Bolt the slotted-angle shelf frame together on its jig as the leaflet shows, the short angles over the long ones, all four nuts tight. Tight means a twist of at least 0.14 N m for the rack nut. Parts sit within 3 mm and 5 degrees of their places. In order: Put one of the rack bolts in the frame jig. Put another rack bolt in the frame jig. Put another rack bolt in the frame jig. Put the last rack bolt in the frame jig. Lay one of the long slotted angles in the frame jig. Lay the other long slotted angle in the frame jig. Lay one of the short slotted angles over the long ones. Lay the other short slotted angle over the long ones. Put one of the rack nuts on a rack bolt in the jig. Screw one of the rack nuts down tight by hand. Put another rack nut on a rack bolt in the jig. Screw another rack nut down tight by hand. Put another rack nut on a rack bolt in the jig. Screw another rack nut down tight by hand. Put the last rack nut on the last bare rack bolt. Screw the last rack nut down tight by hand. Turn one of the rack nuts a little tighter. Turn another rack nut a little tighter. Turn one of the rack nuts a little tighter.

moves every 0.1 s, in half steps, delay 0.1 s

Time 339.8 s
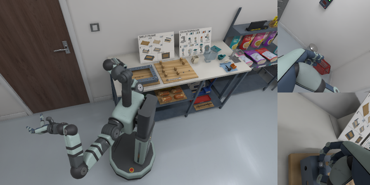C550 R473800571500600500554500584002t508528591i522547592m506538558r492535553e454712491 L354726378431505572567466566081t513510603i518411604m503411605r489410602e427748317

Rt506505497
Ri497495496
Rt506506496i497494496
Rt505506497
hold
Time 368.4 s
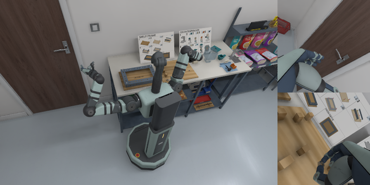C550 R626789585499600501453498588003t515527590i515549592m505537555r492534550e604704527 L408726507493505600594466508081t513510603i518411604m503411605r489410602e424748414

R410500505500438500500m500501498r500501498
R410498505500438500500
R410498505500440500500
R410498505500440502500
R410500505500440502500t501506498r500501499e490516523
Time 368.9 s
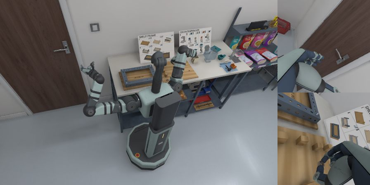C550 R600788587499600500411499545003t515527590i515549592m505538553r492535547e598707533 L408726507493505600594466508081t513510603i518411604m503411605r489410602e424748414

R410500507500440500500e492518521
R410498507500440500500e496520522
R410498505500440500500e495526528
R412500506502440500500e497530530
R412500506502440502500e492538537
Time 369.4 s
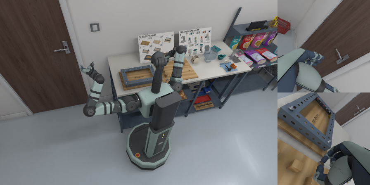C550 R577788589500600499400500495003t515527590i515549592m505538553r492536547e597711538 L408726507493505600594466508081t513510603i518411604m503411605r489410602e424748414

R410498505500440502500e491548543
R410500505500440500500e490560547
R418502507500446500500
R428504504502452500500
R447516501502464502500
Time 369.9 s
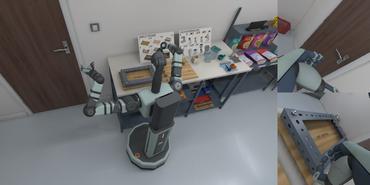C550 R553789591500600500417500444003t515527590i515549592m505538553r492536546e594724549 L408726507493505600594466508081t513510603i518411604m503411605r489410602e424748414

R470534499500480502500
R488536498500492502500
R496518497
R500504498
R502500498500500500500
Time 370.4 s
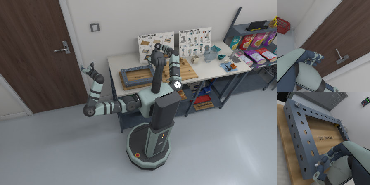C550 R545795592499600500429500430003t515527590i515549592m505538553r492536546e590734554 L408726507493505600594466508081t513510603i518411604m503411605r489410602e424748414

hold
hold
R494502497
R487504496
hold
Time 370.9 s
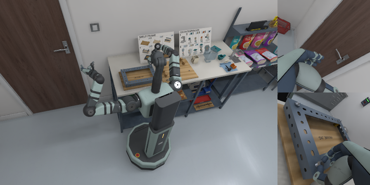C550 R544796591499600500429500430003t515527590i515549592m505538553r492536546e589734555 L408726507493505600594466508081t513510603i518411604m503411605r489410602e424748414

hold
hold
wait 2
R501502496509500508500
R501502494516500515500e487460484
R501504494514500514500
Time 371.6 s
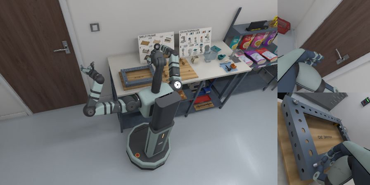C550 R543796591496600504429500430003t515527590i515549592m505538553r492536546e586730553 L408726507493505600594466508081t513510603i518411604m503411605r489410602e424748414

R503510496507500509500
R504514499
R504514499
R502510498
R500502498502500500500
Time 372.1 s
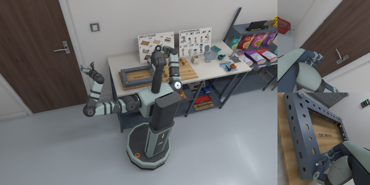C550 R543799591490599508429499430003t515528590i515548591m505538553r492536546e585729552 L408726507493505600594466508081t513510603i518411604m503411605r489410602e424748414

hold
hold
R502498498489516490500t501507497i501494496r500501500
R502496498479536482500t501509496i501493496
R501496496484558487500t501510496i502491496
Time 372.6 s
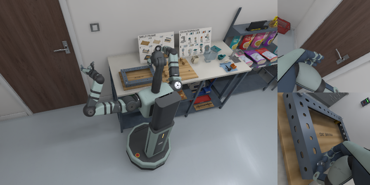C550 R543799591495600504423499436003t515527591i515548591m505538553r492536546e586729552 L408726507493505600594466508081t513510603i518411604m503411605r489410602e424748414

R501496496495574495500
R503494496500582498500
R503496496502584500500
R502498498502584500500
R502498498500584498500
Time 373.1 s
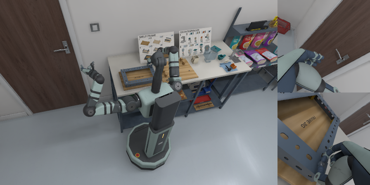C550 R543799591500600499400500492003t513527591i517547592m505538553r492537546e582715542 L408726507493505600594466508081t513510603i518411604m503411605r489410602e424748414

R503498496500584498500t504510495i500492495
R503498496502582498500
R503498496502582500500
R503498496502584500500
R503498496502584498500
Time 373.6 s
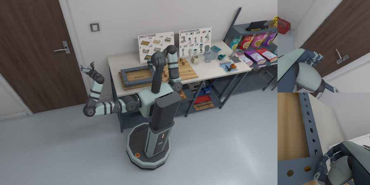C550 R544799591500600499423500564003t514527591i516547591m505538553r492537546e574704529 L408726507493505600594466508081t513510603i518411604m503411605r489410602e424748414

R501498496500584498500
R501498496500584500500e437500455
R501498496502584498500e462502471
R501498494502584498500e476506488
R501498494500582500500e485510508
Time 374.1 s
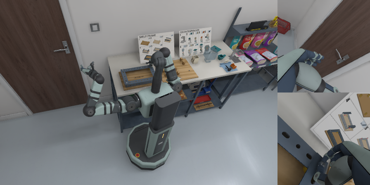C550 R545799591500600500497500600003t514528591i515548591m505538553r492537546e558702517 L408726507493505600594466508081t513510603i518411604m503411605r489410602e424748414

R501498496500584500500e477520516
R499498496500584498500e470528523
R499496496500584498500e467536527
R499498496500584498500
R499498496502584498500
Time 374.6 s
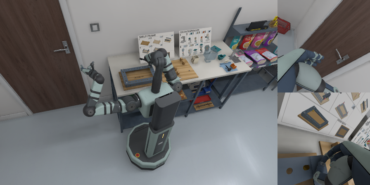C550 R545799591500600499562501578002t515528591i515548592m505538553r492537546e553707521 L408726507493505600594466508081t513510603i518411604m503411605r489410602e424748414

R499498496502582500500
R499498496500584500500
R498498498500584500500
R498498498500584500500
R499498496500580500500
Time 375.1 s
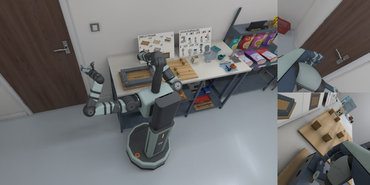C550 R545799590500600500599500512002t515528591i515548592m505538553r492537546e543721529 L408726507493505600594466508081t513510603i518411604m503411605r489410602e424748414

R497498495500564500500
R497498495500546500500
R499498496500524500500
R501498496500508500500
hold
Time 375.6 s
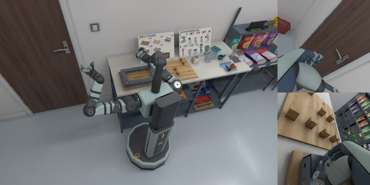C550 R544799590500600500592500461002t516528591i515548592m505538553r492537546e538735534 L408726507493505600594466508081t513510603i518411604m503411605r489410602e424748414

hold
R502498498500500500500
hold
hold
hold
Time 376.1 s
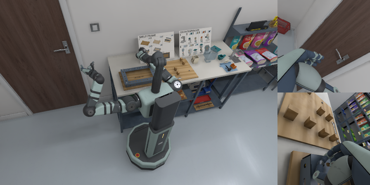C550 R544799590501600501591500460002t516528591i515548592m505538553r492537546e538736534 L408726507493505600594466508081t513510603i518411604m503411605r489410602e424748414

Rt501508497i502492496
R500498498498496502500t500503499i500497499
Rt500499500i499500500
R502498498500494502500i499500500
R502498498500480500500i500500499
R502498498500460500500t500499499i500500499
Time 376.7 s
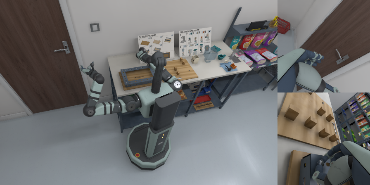C550 R544799590500600500592500461004t516527591i515550593m505538553r492537546e538735534 L408726507493505600594466508081t513510603i518411604m503411605r489410602e424748414

R504498499500434500500t500497500i500502499
R508498501500416502500t499494501i499506499m500500502r500499502
R506498503500408502500t499495500i500507499m500500505r500498505
R502498500500408502500r500498506
R500498500500426500500t499499499i500502500m500500505r500498505
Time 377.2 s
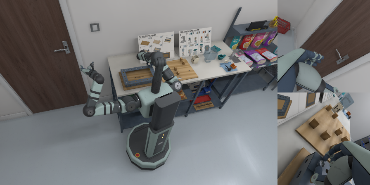C550 R544799590500600499595501530013t515522591i514557591m505537556r492535550e548716527 L408726507493505600594466508081t513510603i518411604m503411605r489410602e424748414

R502498500502446500500t499500500m500500505r500499504
R502500500502472502500r500500503
R502500498500490502500i500499500m500499503r500500502
hold
hold
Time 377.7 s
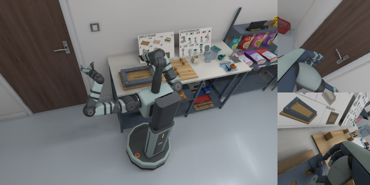C550 R544799590500600500580501560013t515521591i514558591m505537561r492534555e552711525 L408726507493505600594466508081t513510603i518411604m503411605r489410602e424748414

hold
hold
R504498501
R506498501
hold
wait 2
